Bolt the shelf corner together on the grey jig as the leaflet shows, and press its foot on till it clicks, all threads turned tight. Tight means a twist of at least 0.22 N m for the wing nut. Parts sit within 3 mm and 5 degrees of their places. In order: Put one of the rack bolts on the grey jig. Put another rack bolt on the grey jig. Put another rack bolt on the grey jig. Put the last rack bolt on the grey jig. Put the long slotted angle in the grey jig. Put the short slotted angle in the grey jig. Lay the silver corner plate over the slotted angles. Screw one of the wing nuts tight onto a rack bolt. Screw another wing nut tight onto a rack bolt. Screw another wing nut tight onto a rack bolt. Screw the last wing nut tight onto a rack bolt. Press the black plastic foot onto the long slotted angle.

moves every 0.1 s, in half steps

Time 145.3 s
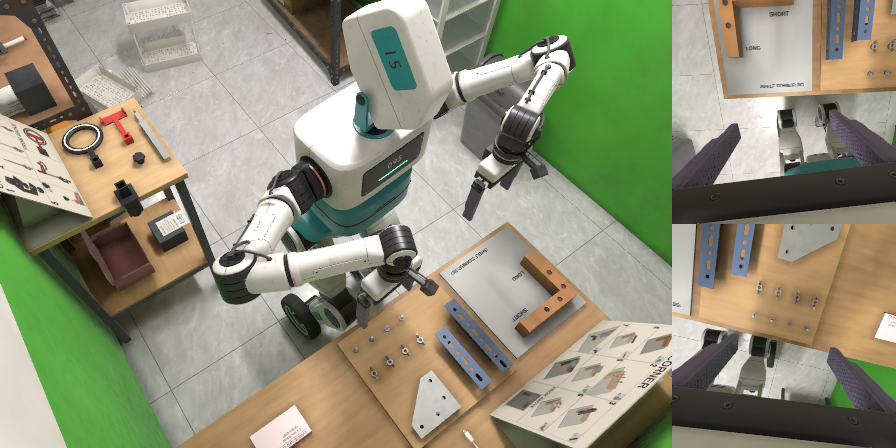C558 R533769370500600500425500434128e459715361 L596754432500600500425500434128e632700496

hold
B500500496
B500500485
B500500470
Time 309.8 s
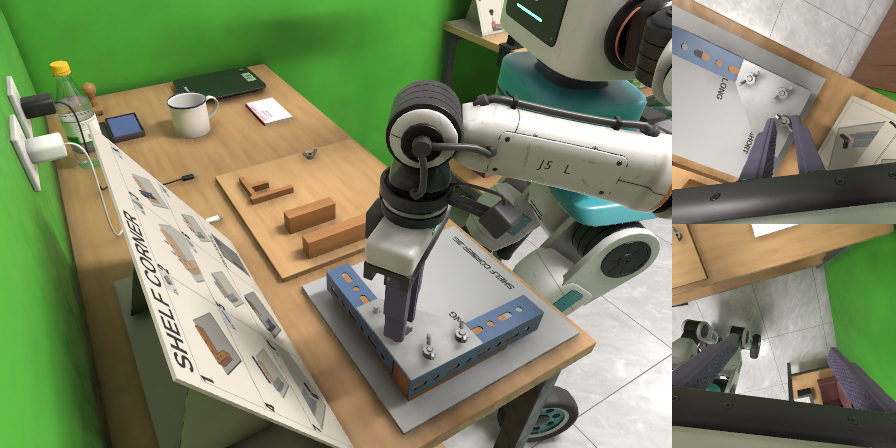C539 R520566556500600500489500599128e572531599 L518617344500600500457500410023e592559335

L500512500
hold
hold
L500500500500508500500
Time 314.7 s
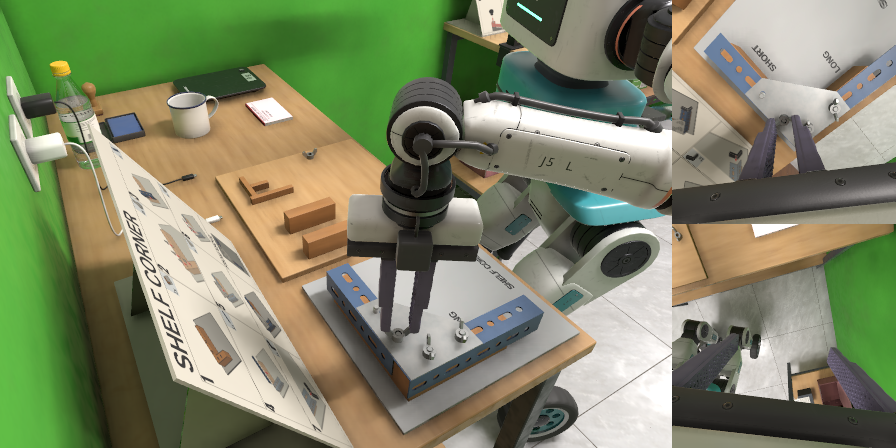C539 R520566556500600500489500599128e572531599 L518616344500600500600500505023e592558335

L500500500500382500500
L500500500500382500500
L500500500500382500500e500498500
L500500502500382500500
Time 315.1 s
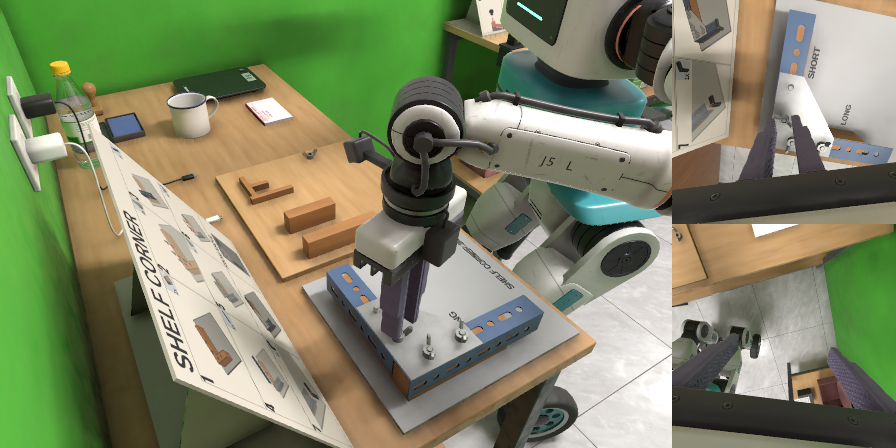C539 R520566556500600500489500599128e572531599 L518616344500600500558500581023e592558335

L500502500502382500500
L500502500502384500500
L500500500500384498500e498496500
L500498500500382498500
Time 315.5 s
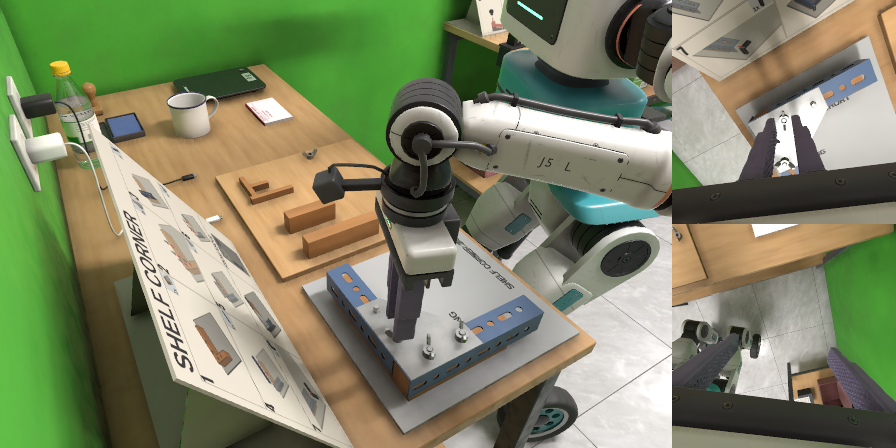C539 R520566556500600500489500599128e572531599 L518616344500600500473500596023e592558335

L500498500500382500500
L500500500500382500500
L500500500500382500500
L500500500500382500500
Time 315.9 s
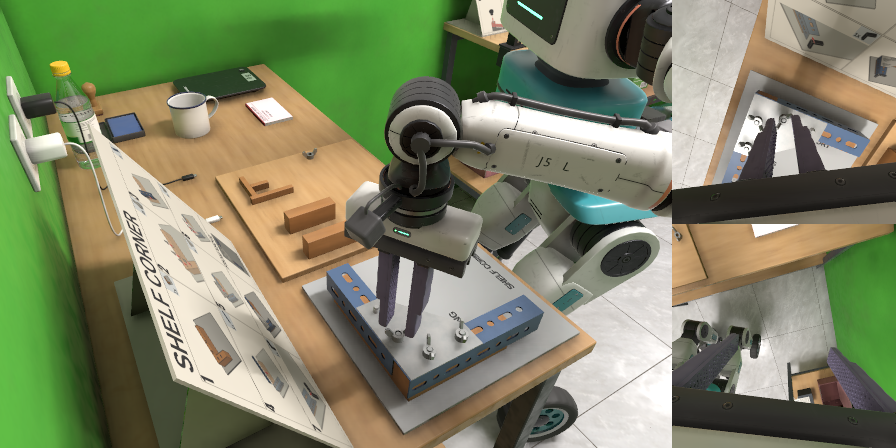C539 R520566556500600500489500599128e572531599 L518616344500600500408500539023e591559335

L500500500500382500500e504492498
L502502500500382500500
L500498500500382502500
L500500500500384502500
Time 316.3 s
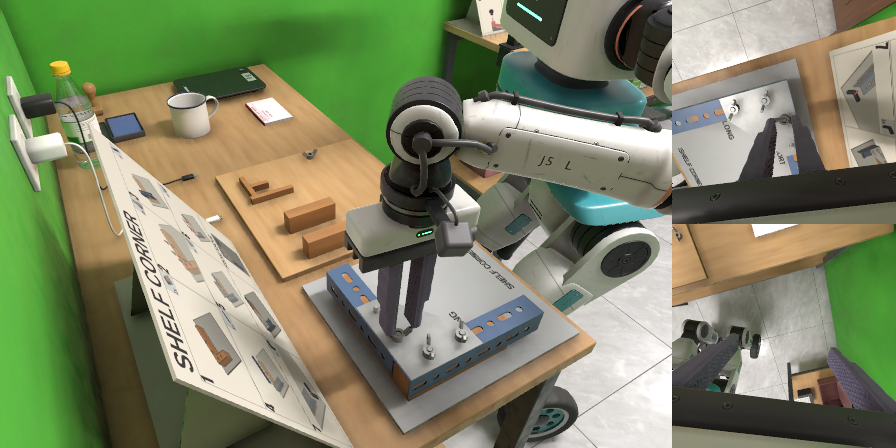C539 R520566556500600500489500599128e572531599 L518616344500600500412500452023e592558335

L500504500500384500500
L500508500500390500500
L498512500500432500500
L500514500500476500477
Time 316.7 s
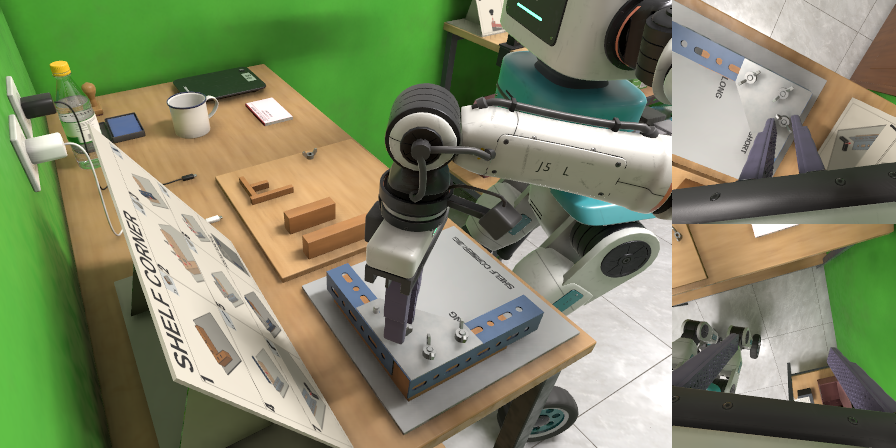C539 R520566556500600500489500599128e572531599 L518618344500600500457500410023e592559335

L500510500
L500504500
hold
L500500500500510500500
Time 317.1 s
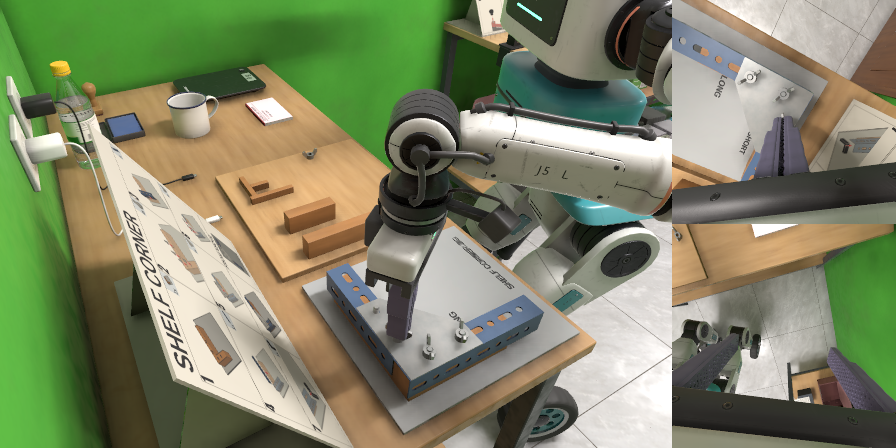C539 R520566556500600500489500599128e572531599 L518619344500600500457500410003e592559335

L500500500500550500500
L500502500500594500500
L500502500500614500500e500496500
L500502500500616500500
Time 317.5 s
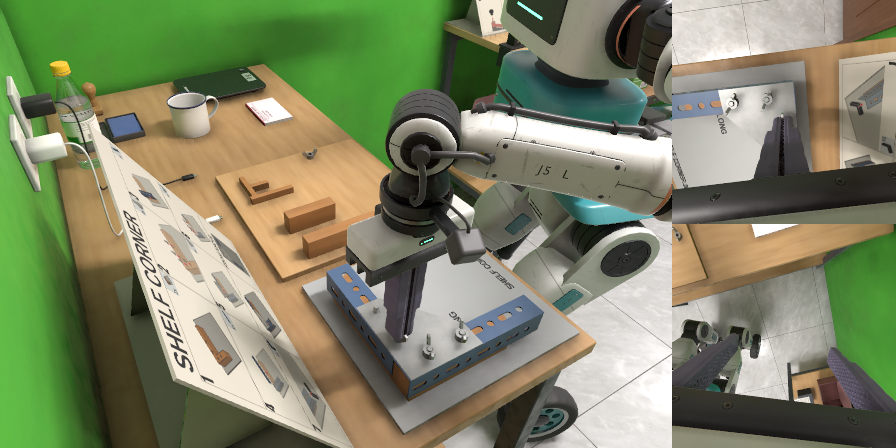C539 R520566556500600500489500599128e572531599 L518619344500600500409500458003e592559335

L500502500500618500500
L500502500500618500500
L500502500500618500500
L500502500500618500500e496496500
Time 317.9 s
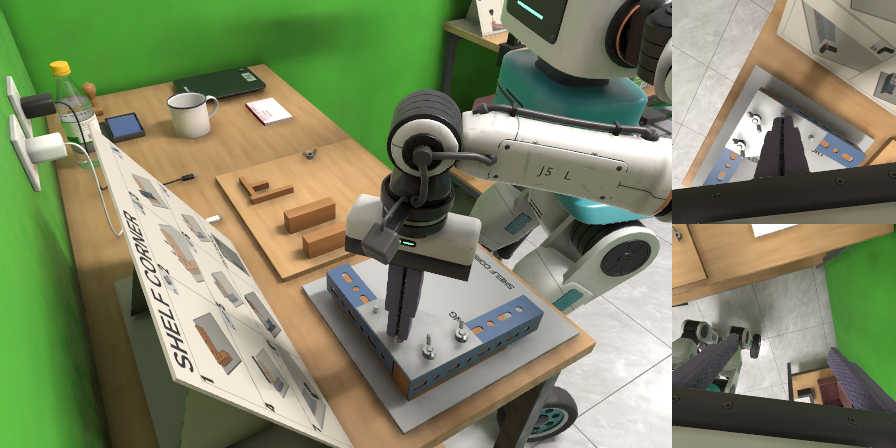C539 R520566556500600500489500599128e573531599 L518619344500600500411500545003e592559335

L500502500500618498500
L500502500500618500500
L500502500500618500500
L500502500500618500500
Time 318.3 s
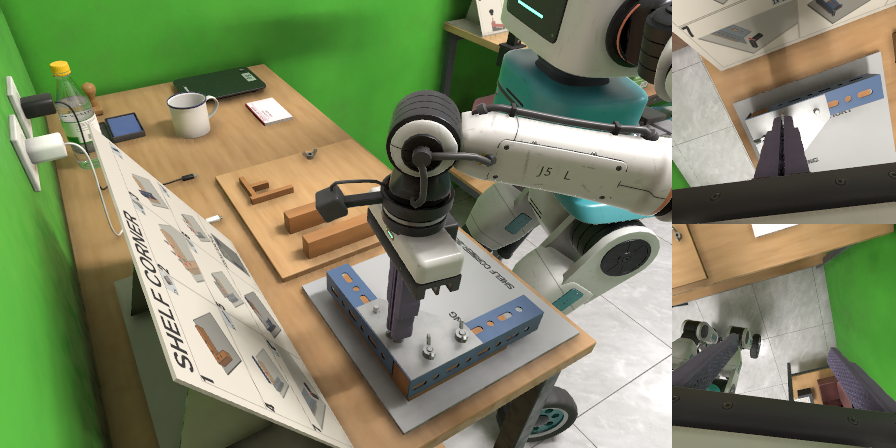C539 R520566556500600500489500599128e573530599 L518619344500600500479500598003e592559335

L500502500500618500500
L500502500500618500500e500492498
L500502500500618500500
L500502500500618500500
